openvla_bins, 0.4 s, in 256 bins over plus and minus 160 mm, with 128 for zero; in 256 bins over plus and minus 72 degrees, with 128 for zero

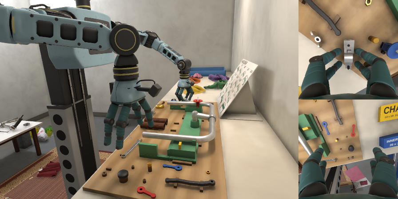R -47 80 475, 5 96 27, -54 25 -80, 112, tips 19 -66 131, 19 66 131, -19 66 131, -19 -66 131. L 228 -3 1196, 6 96 27, -90 16 -40, 31, tips 19 24 131, 19 -23 131, -19 -23 131, -19 24 131. Base. Camera 364, -6 -96 -26

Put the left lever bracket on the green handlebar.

128 128 128 128 128 128 255 128 128 128 128 128 128 128 128 128 128 128 128 128 128 128 128 128 128 44 128 122 128 128 133 128 128 134 128 128 122 128 128 128 128
